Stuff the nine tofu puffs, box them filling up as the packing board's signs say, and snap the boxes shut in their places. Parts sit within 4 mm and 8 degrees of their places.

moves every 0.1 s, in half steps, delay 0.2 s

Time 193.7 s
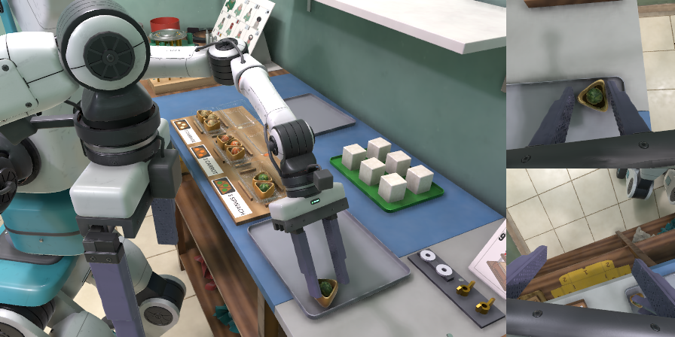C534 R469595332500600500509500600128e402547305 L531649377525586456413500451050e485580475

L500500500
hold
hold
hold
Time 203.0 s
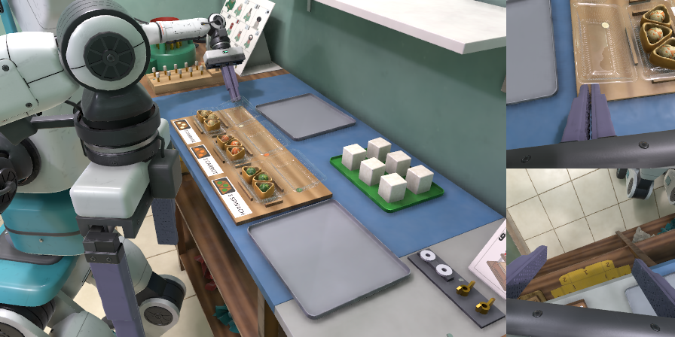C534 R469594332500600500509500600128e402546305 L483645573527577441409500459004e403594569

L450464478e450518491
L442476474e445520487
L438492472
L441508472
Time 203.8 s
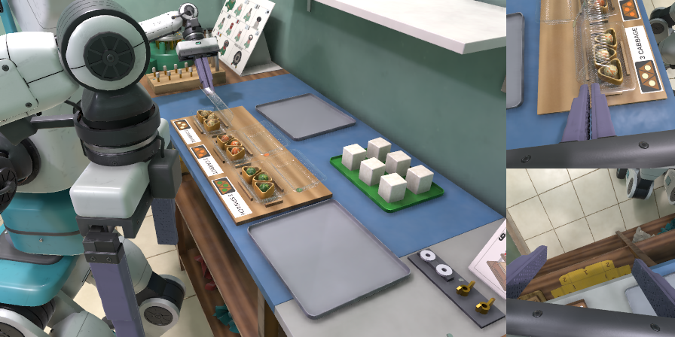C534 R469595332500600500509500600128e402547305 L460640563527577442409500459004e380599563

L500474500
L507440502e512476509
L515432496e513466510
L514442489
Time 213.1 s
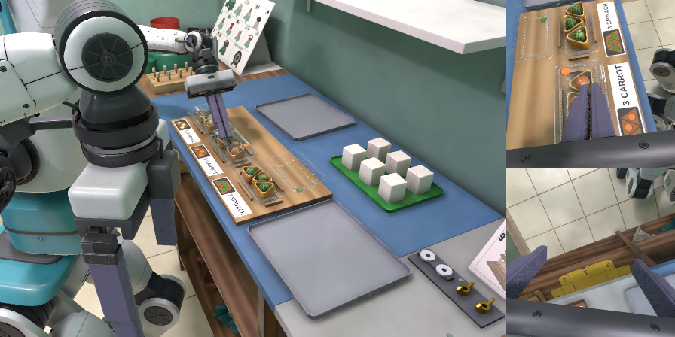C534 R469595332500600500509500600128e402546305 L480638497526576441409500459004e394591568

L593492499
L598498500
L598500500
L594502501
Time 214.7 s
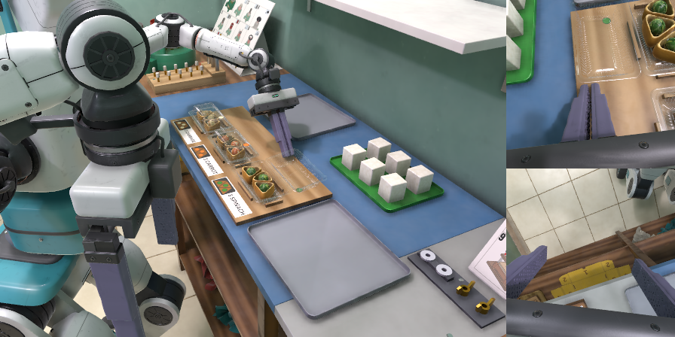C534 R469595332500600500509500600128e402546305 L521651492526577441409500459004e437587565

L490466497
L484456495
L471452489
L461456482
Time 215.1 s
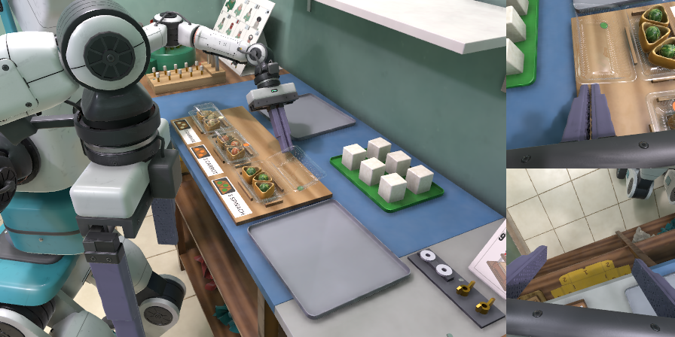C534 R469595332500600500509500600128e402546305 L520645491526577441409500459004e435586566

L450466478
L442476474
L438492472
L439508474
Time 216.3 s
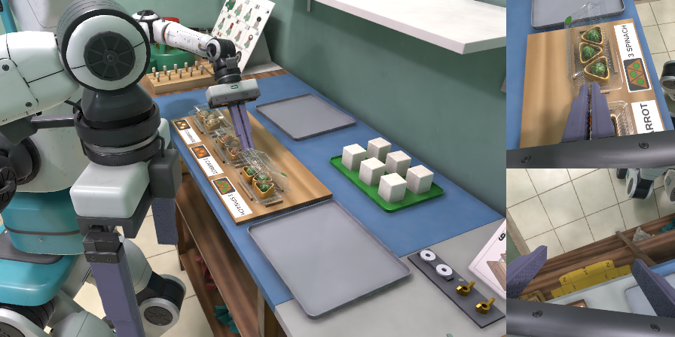C534 R469594332500600500509500600128e402546305 L496634481527576441409500459004e421586569

L510466490
hold
hold
hold
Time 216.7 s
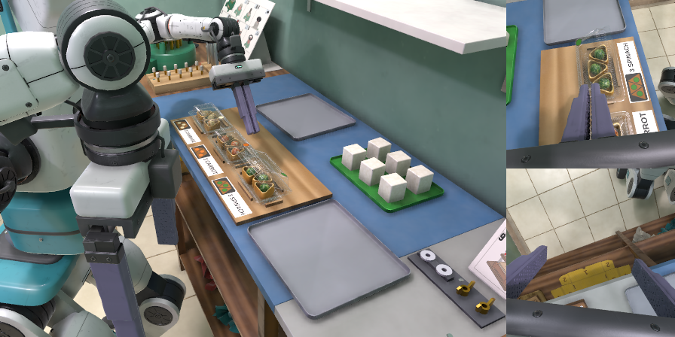C534 R469594332500600500509500600128e402546305 L498626479526577441409500459004e425585568

hold
L513500465
L525502428
L520512411
L508522415
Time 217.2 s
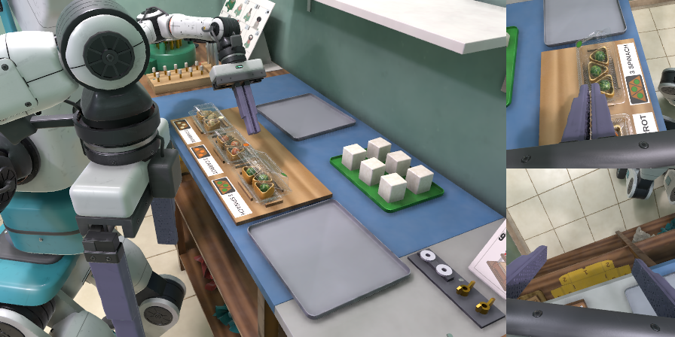C534 R469594332500600500509500600128e402546305 L500626474526576441409500459004e433584566

L491532436
L482540461
L483536481
L485530491
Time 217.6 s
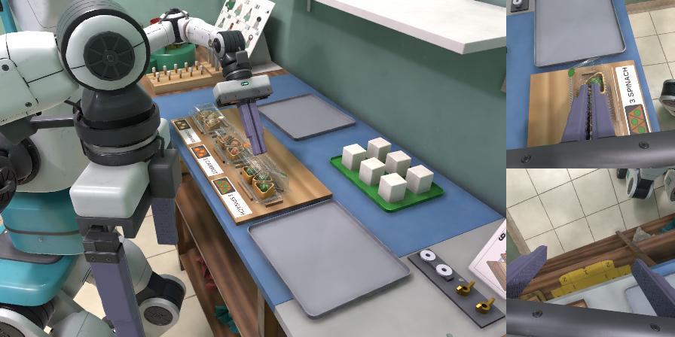C534 R469595332500600500509500600128e402546305 L500633457526577442409500459004e444585562

L493520498
L497514500
L500512500
L500510500
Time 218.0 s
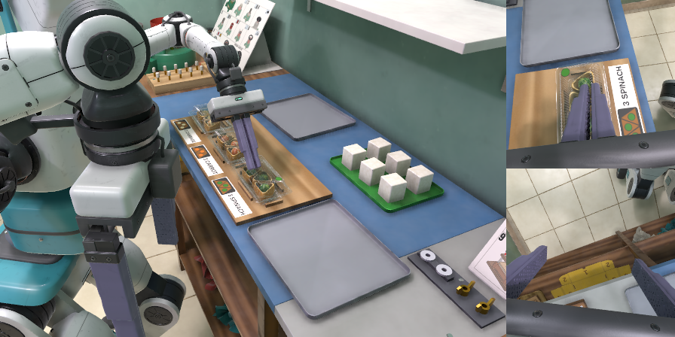C534 R469594332500600500509500600128e402546305 L498638456526576441409500459004e444586562

L500512503
L500516503
L500520503
L500520503
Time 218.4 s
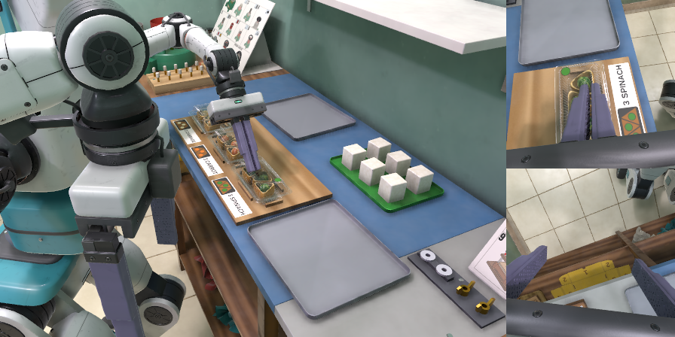C534 R469594332500600500509500600128e402546305 L498639456527576441409500459004e444587562

hold
hold
L496502505502500503540
L492480506502500503540
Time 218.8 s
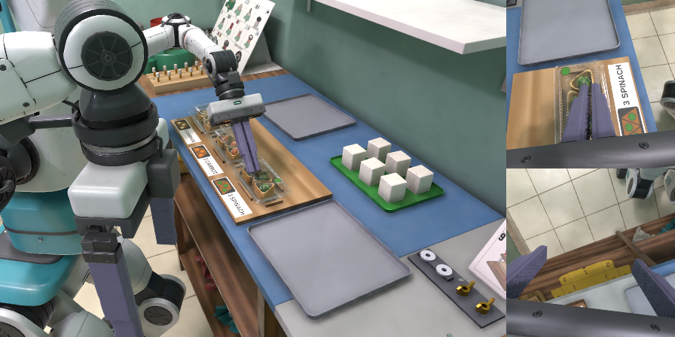C534 R469595332500600500509500600128e402546305 L498640456527575440409501459004e443587562

L483444508504500502540e488476504
L473416511503500500540
L463414514500500500540
L458424517500500500536
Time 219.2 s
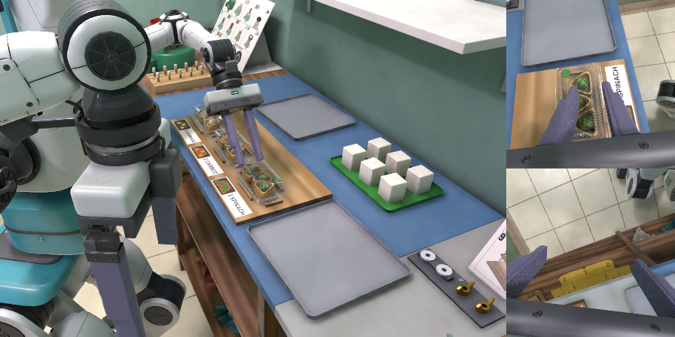C534 R469594332500600500509500600128e402546305 L493627458527577442409500459044e441583563

L463442514
L473462508
L488482504
hold
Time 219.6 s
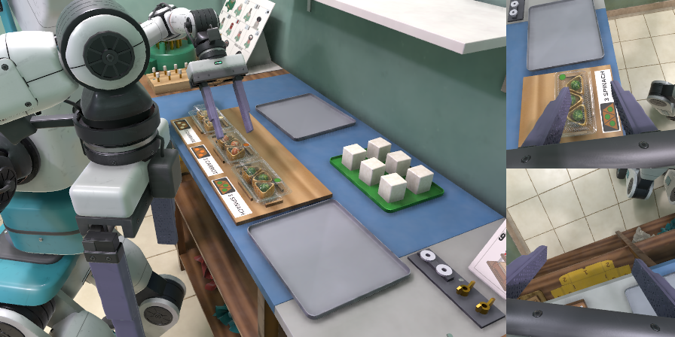C534 R469594332500600500509500600128e402546305 L487616461527577442409501459080e435581565

hold
hold
hold
hold
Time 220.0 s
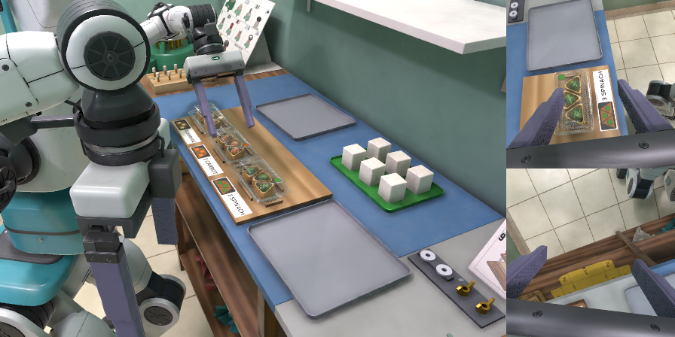C534 R469594332500600500509500600128e402546305 L486615461527577442409500459080e435581565

hold
hold
hold
hold
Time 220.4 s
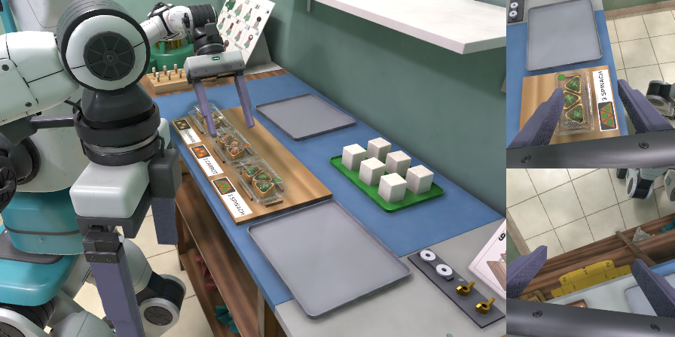C534 R469594332500600500509500600128e402546305 L486615461527577442409500459080e435581565

done
